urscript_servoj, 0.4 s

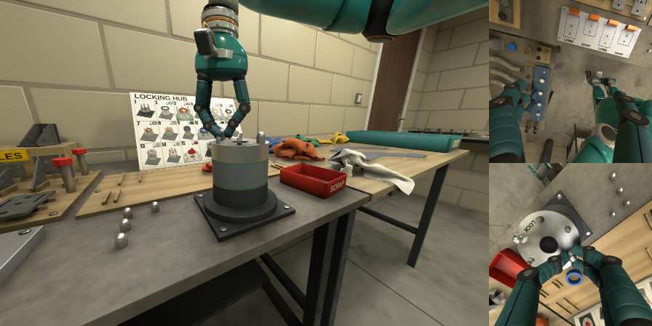R joints 102 78 -65 115 103 -94 19, 441 -231 1000, 0 0 -100, 73 68 0, 1, tips 0 -9 146, 12 8 147, -12 8 146. L joints 27 135 19 85 -44 114 -72, 339 403 1263, 0 0 -100, 0 -100 0, 126, tips 0 75 145, 12 -74 147, -12 -74 147. Torso joints 434. Base. Head -40 15. Camera 175 -60 1019, 74 -62 -26, -64 -77 0
servoj([1.7865, 1.3632, -1.1418, 2.0028, 1.8035, -1.6461, 0.3251]) # right
rq_move(254) # right
set_thumb([0.000, -0.009, 0.146]) # right
set_index([0.012, 0.008, 0.147]) # right
set_middle([-0.012, 0.008, 0.146]) # right
servoj([0.4776, 2.3567, 0.3292, 1.4819, -0.7689, 1.9816, -1.2574]) # left
rq_move(0) # left
set_thumb([0.000, 0.075, 0.145]) # left
set_index([0.012, -0.074, 0.147]) # left
set_middle([-0.012, -0.074, 0.147]) # left
set_torso([0.434])
set_base([0.000, 0.000, 0.0000])
set_head([-0.6977, 0.2617])

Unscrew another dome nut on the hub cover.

servoj([1.7489, 1.3424, -1.0886, 1.9862, 1.7899, -1.6810, -0.6200]) # right
rq_move(255) # right
set_thumb([0.000, 0.002, 0.141]) # right
set_index([0.012, 0.001, 0.144]) # right
set_middle([-0.012, 0.001, 0.143]) # right
servoj([0.4794, 2.3562, 0.3288, 1.4811, -0.7697, 1.9829, -1.2579]) # left
